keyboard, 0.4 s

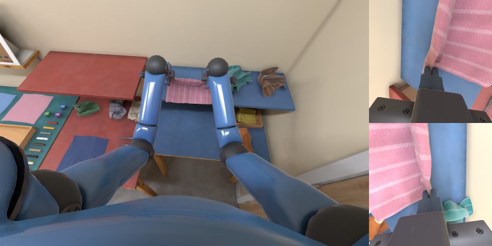R 127 573 583, 3 84 54, 6 -54 84, 3. L -82 561 602, 8 81 59, -10 59 -80, 2. Base. Camera 1754, 0 86 52, 100 0 0

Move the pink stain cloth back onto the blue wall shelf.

R> d2 f5 s7 k5 x1 L> f10 s20 k4 q1 x2
